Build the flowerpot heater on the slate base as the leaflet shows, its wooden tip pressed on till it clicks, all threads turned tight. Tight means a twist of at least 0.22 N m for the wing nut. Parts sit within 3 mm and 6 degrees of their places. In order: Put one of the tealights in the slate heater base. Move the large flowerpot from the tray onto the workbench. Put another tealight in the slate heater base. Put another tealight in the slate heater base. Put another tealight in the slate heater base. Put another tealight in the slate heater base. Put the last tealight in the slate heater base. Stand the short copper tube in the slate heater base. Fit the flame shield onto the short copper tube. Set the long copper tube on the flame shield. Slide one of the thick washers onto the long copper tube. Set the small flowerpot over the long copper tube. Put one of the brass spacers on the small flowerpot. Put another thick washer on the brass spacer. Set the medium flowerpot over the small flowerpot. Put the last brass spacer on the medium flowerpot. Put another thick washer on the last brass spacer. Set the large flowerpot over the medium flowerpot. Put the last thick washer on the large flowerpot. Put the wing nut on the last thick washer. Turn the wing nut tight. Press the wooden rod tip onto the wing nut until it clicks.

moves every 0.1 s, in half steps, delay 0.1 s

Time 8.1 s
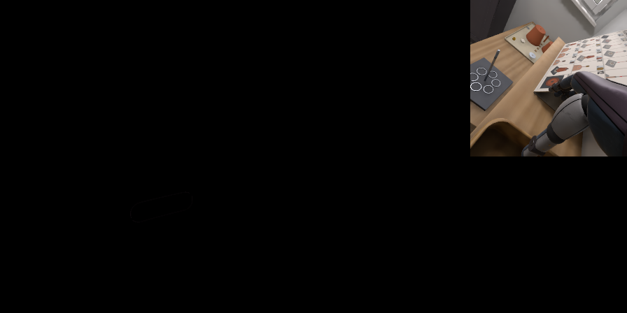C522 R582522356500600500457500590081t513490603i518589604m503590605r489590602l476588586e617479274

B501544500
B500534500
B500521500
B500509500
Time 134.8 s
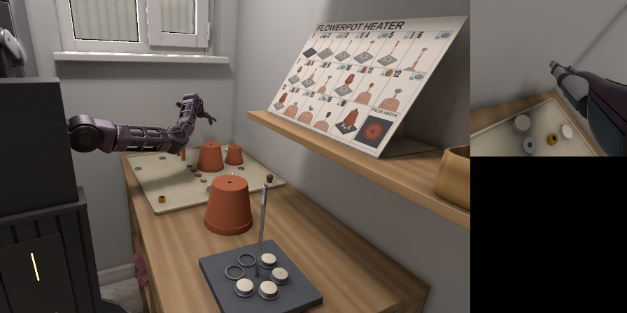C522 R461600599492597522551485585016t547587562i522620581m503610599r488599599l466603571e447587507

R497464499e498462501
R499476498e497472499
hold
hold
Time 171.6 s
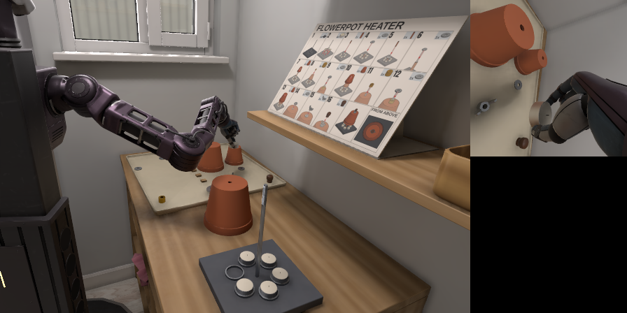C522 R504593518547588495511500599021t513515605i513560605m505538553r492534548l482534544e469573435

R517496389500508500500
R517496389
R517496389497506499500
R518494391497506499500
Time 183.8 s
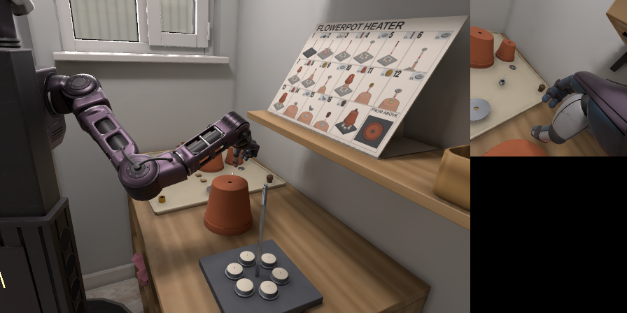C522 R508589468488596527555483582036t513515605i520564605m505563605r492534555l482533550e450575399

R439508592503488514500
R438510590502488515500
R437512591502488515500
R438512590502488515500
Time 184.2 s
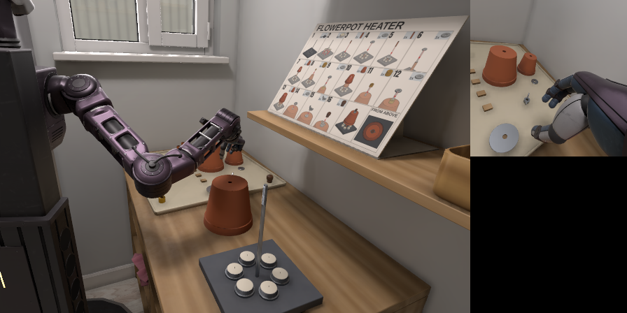C522 R495591487476593527550488586036t513515605i520564605m505563605r492534555l482533550e455577406

R438512590502488515500
R437510588502490515500
R437510588502490515500
R438512590502488515500
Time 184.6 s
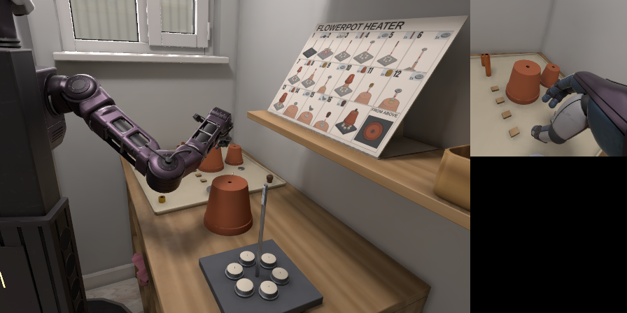C522 R482594506463590525544493590036t513515605i520564605m505563605r492534555l482533550e460578416

R438512590502488515500
R438512590502490515500e524494562
R438512590503490514500e523490565
R438512590503488514500e517496571
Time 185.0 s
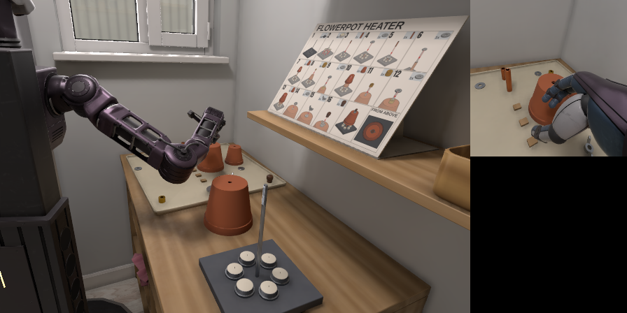C522 R469596524452585522537496593036t513515605i520564605m505563605r492534555l482533550e465578428

R439512587502488515500e509504577
R440512589502490515500
R442512593503490514500
R450516598501488511500
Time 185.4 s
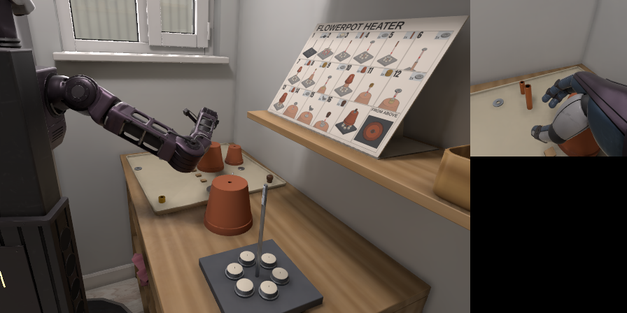C522 R456599543441579519529499596036t513515605i520564605m505563605r492534555l482533550e468577445

R461518601501486506500
R476520603499482494500
R487522606499480482500
R494522607499478478500
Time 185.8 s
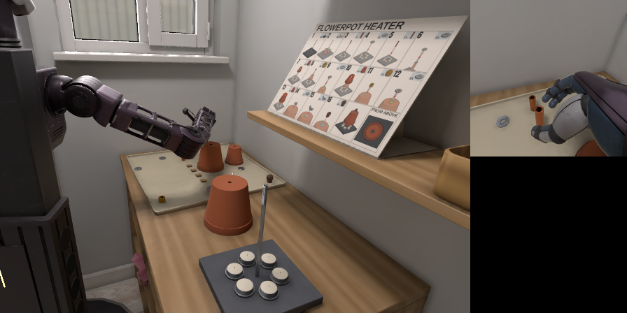C522 R449603564439578510517500599036t513515605i520564605m505563605r492534555l482533550e466576467

R495522600498478480500
R496516578499482482500
R496510553499488487500
R496504525
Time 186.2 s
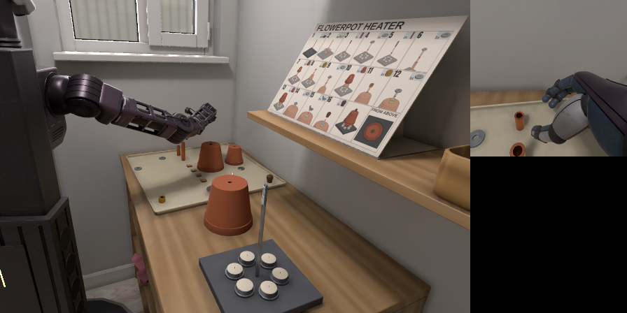C522 R448607582448585501502501600036t513515605i520564605m505563605r492534555l482533550e453572493

hold
R497500499501500497500
hold
hold
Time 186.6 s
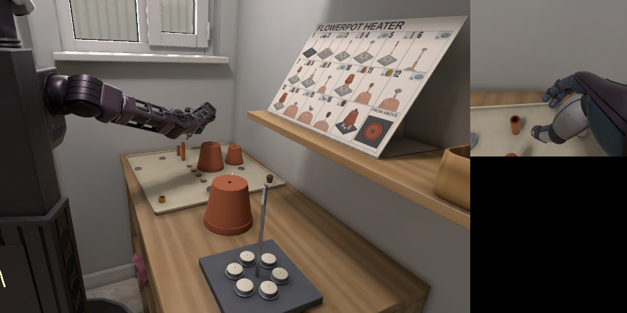C522 R448608584450587500501501600036t513515605i520564605m505563605r492534555l482533550e449570498

hold
R498498497
R499498494
hold
hold
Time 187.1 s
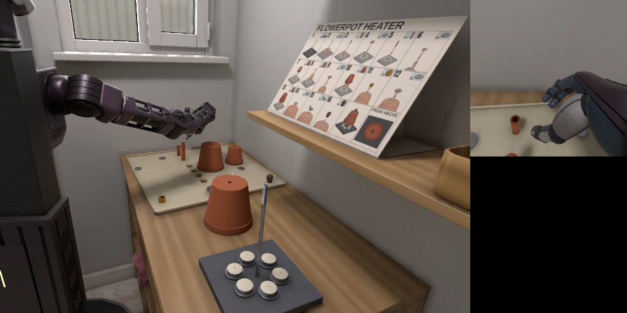C522 R448608584450587500501501600036t513515605i520564605m505563605r492534555l482533550e449570498

hold
R483506498
R466516496
R451526495
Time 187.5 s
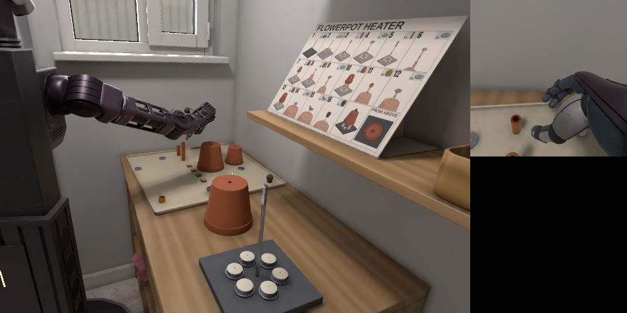C522 R447609584450587500501501600036t513515605i520564605m505563605r492534555l482533550e449571497

R445532497503498501500
R455534498
R473534497
R486534499
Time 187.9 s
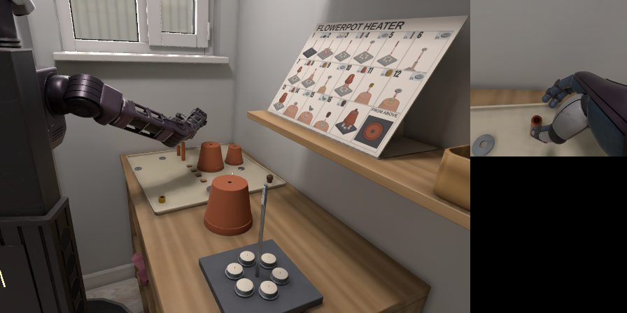C522 R438615584450587500500500600036t513515605i520564605m505563605r492534555l482533550e448577495

R495534498
R497532499
R498528497
R498516497
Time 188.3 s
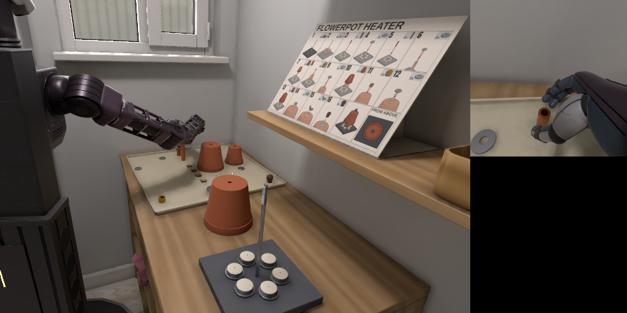C522 R436623584450586500500500600036t513515605i520564605m505563605r492534555l482533550e445580495

hold
hold
hold
R500500500499502498500t500505500i500495500m500496500
R500502500
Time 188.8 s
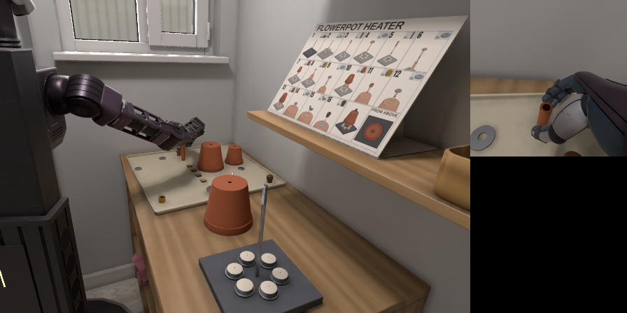C522 R436625583450586500500500600036t513515605i520564605m505563605r492534555l482533550e444580496

R500502500t500505500i500495500m500496500
R499500498t500505500i500495500m500496500
Rt500504500i500495500m500496500
Rt500505500i500495500m500496500
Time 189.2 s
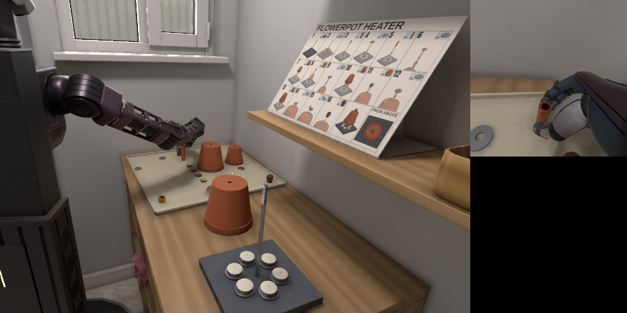C522 R436626584450587500501500600025t513520605i520557605m505558605r492534555l482533550e444580496

Rt500505500i499495500m500496500
Rt500505500i499495500m500496500
Rt500505500i500495500m500496500
Rt500500499i500500499m500496501
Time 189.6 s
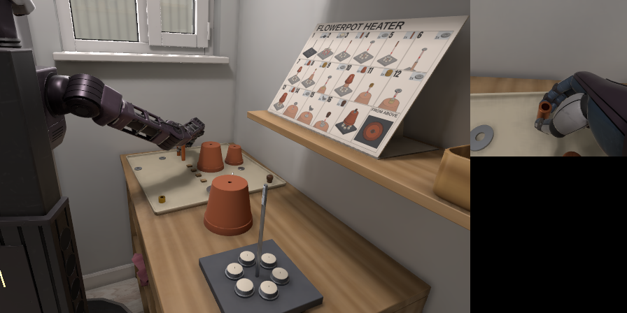C522 R436625584450587500501500600014t513526605i520552606m505553605r492534555l482533550e444580496

Rt500500499i500500499m500495500
Rt500506498i499496499m500499499
Rt501514497i499492499m500497498r500500498l500500499
Rl500500498
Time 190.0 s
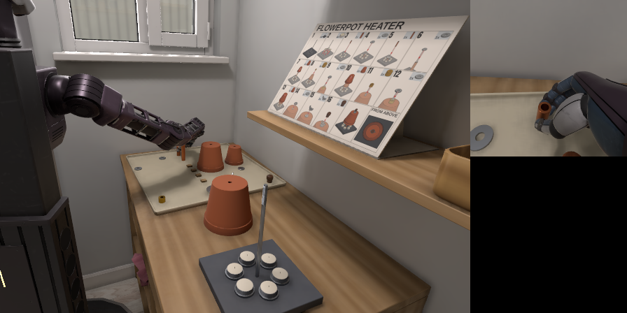C522 R436625584450587500501500600013t513525604i520551605m505550606r492534555l482533550e444580496

Rt502514497i499492498m500496498r500500497l501500498
Rt502514496i498491497m500495497l501500498
Rr500500498l501500498
R497492499r499500498l500500498
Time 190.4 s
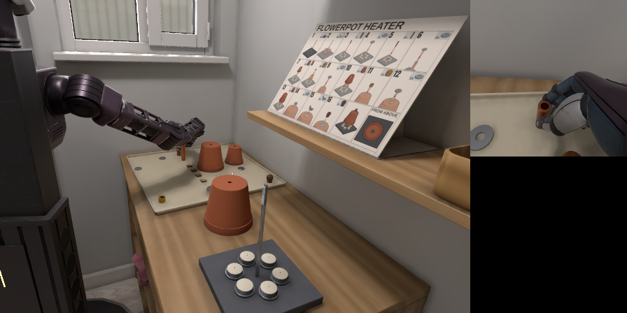C522 R436625584450587500501500600011t512528605i521551606m506551605r492534553l483533548e444580496

R497478499r499500498l500500498
R499466498
R498462497r500500498l500500498
R502464495t503515495i498490496m499494497r500501498
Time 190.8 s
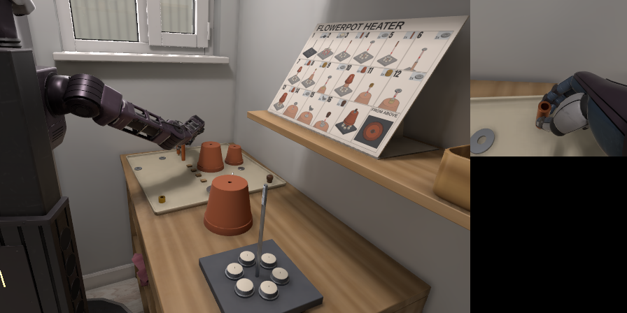C522 R436622584450587500501500600011t512528605i520551606m506551605r491534550l482533545e445579495

R507472492t504516494i498489496m499493497l500501499
R509482492t504518494m499492497r500501499l500501499e516490491
Rt504519493i498488496r500501499
Rl500501499
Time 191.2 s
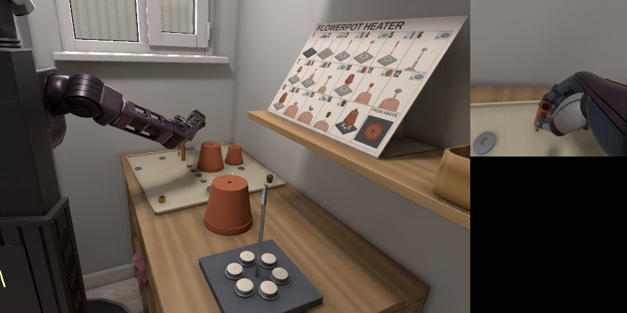C522 R438617583450587500501500600010t512528605i520551606m505550605r492534548l482534544e448578494

Ri498488495m500494497r500501499
hold
R498496497
R498492497e501494497
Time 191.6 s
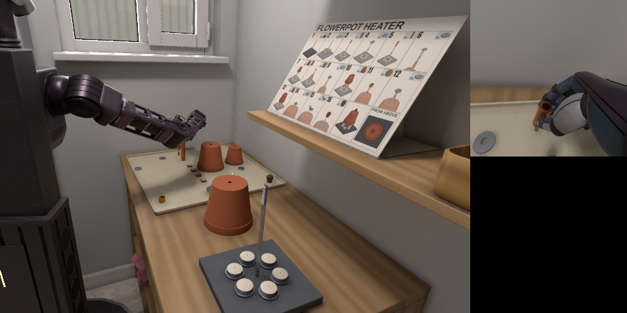C522 R438616583450587500501500600009t512528605i521551606m505550605r492535547l482535543e449577494

R499482498e500484500
R497470499e500472500
R497460499e502464499
R498452497e502462499
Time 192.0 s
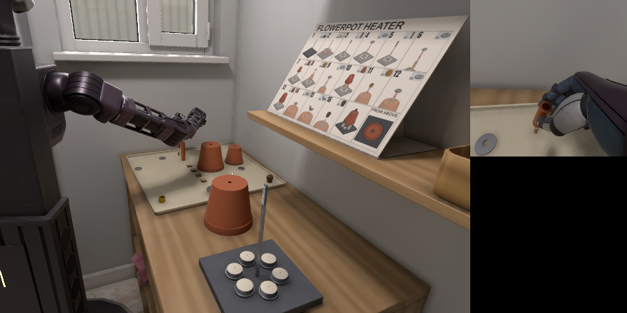C522 R438613583450587500501500600009t512528605i521551606m505550605r492536547l482535543e449574494

R498452497e502460499
R498458497e500460500
R497458499e500460500
R497460499e500462500
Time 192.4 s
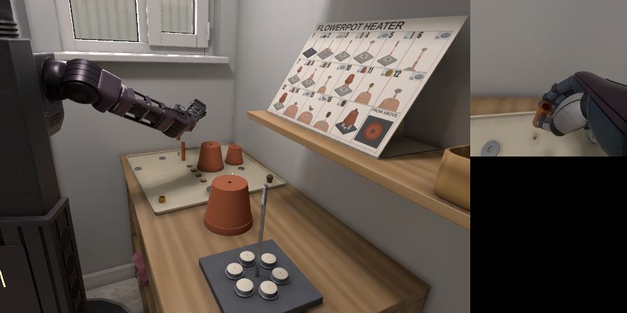C522 R438604583450587501501500600009t512528605i521551606m505550605r492536547l482535543e449566493

R499462498t504518493i497487495e500464500
R499464498e497464499
R499460498e499462498
R496462498e499462498
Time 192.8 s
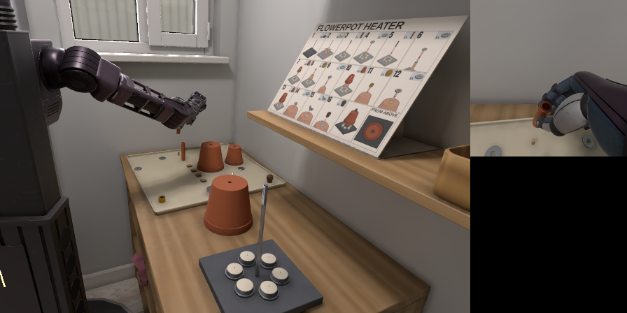C522 R438596583450587501501500600009t513528605i521550606m505550604r492536547l482535543e449558493

R496460498e499462498
R496460498e499460498
R499458498e500460500
R499458498e500462500
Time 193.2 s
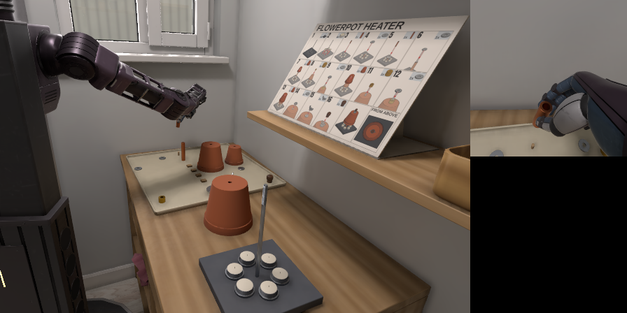C522 R438588583450587501501500600009t513528604i521550606m505550604r492536547l482535543e449550493

R499460498e500462500
R498462497e499462498
R499458498e499460498
R496460498t505518493i496486494m500495498e500462500
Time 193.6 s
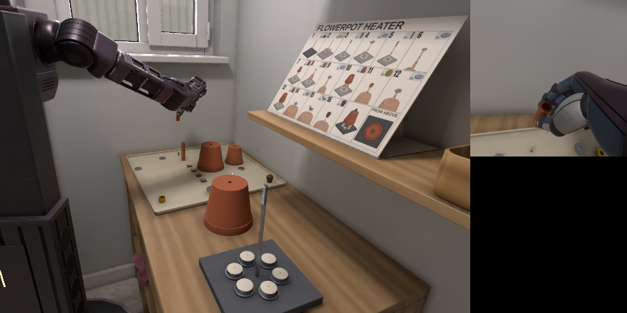C522 R438580583450587501501500600009t513528604i521550606m505550604r492536547l482535543e449542493

R496464498e500464500
R499464498e500464500
R499464498e498464501
R499470498e496466500
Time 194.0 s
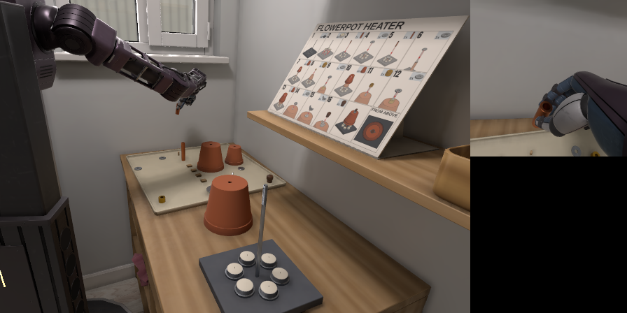C522 R438572583450587500501500600010t514528604i520551606m505549604r492536547l482535543e449535493

R496482498e496474500
Re497488499
hold
R499496498
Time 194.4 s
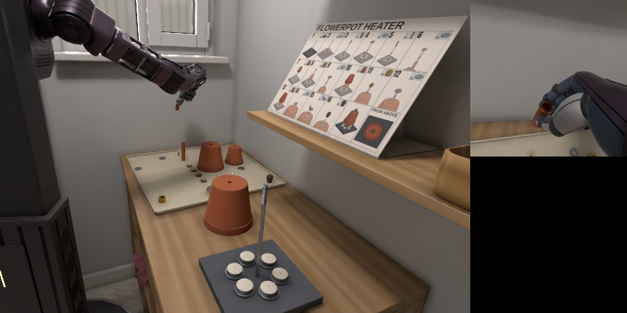C522 R438569583450587500501500600010t514528604i520551606m505549604r492536547l482535543e449529494

hold
hold
R510492481500508500500t503518494m500496499
R523488459499514503500
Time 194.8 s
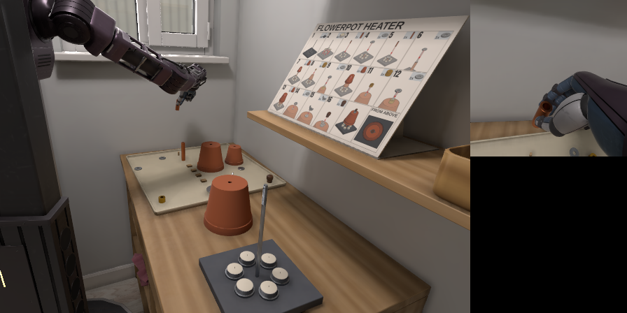C522 R438568583450587500501500600010t514528604i520551606m505549604r492536547l482535543e449529494

R540484433500520504500
R551478416498526505500
R555476407498530505500
R556476404497530506500
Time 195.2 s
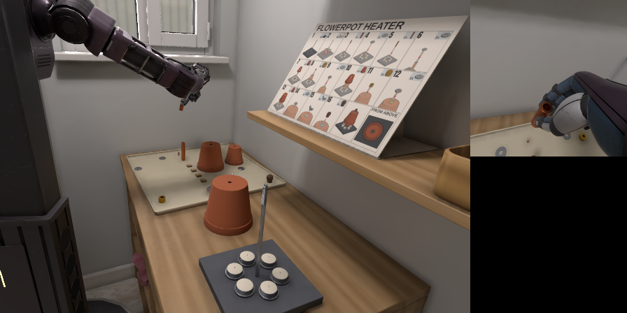C522 R446566571449586507516501599010t513528605i520550605m505549605r492536547l482535543e460529478

R553476403497530506500e546468391
R550478405497530506500e525486394
R549484401498532504500e508502389
R548486399498532504500
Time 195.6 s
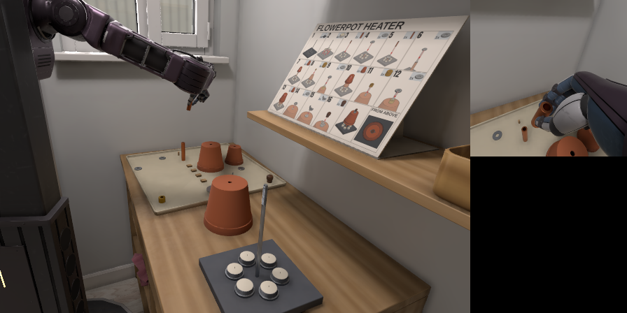C522 R458561552448584518538503593010t513528605i520550605m505549605r492536547l482535543e470523455

R548490394498534501500
R547494393497538499500
R543496390497538499500
R540498392497538499500
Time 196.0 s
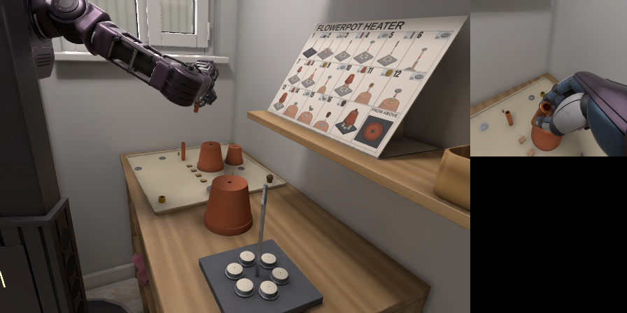C522 R468559530454584530559504580010t513527605i520550605m505549605r492536547l482535543e467528432

R540500392497538499500
R538500393497538499500t502518493m500497498
R538500393497536499500e432528426
R537500391497536499500e427532436
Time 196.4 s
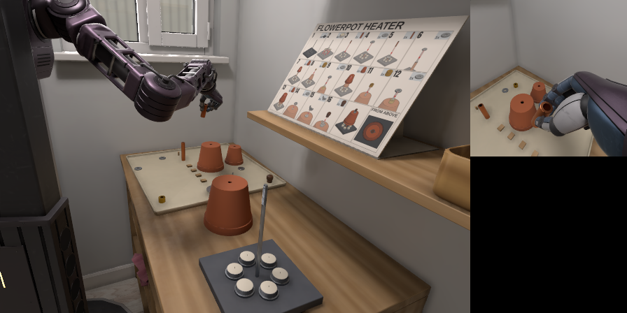C522 R477558508464584540579505562010t513528605i520550605m505549605r492536547l482535543e456532412

R537500391497538499500e421538450
R538502393497538499500e427528456
R538504393497538499500
R537502391497538499500
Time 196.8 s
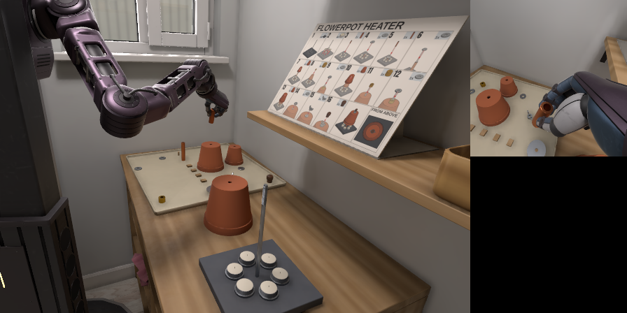C522 R486557486476585547592504539010t512528604i520550605m505550605r492536547l482535543e441538400

R536502392497538499500
R537500394497538499500t505517494
R537500394497538499500
R536498397499536498500e457506485
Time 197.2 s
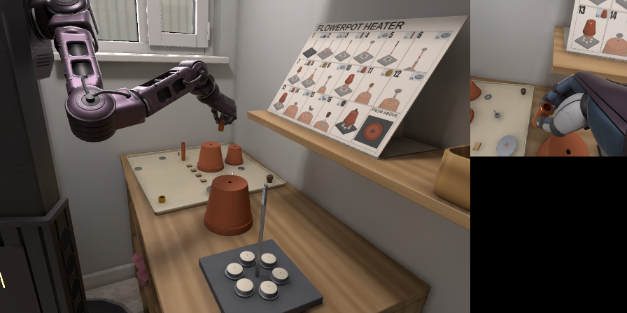C522 R494557464490585551599504513010t512528604i520550605m505550605r492536547l482535543e429538391

R536498397499536498500e461516497
R536500397497538499500e471510498
R536500397497538499500
R536500397497538499500
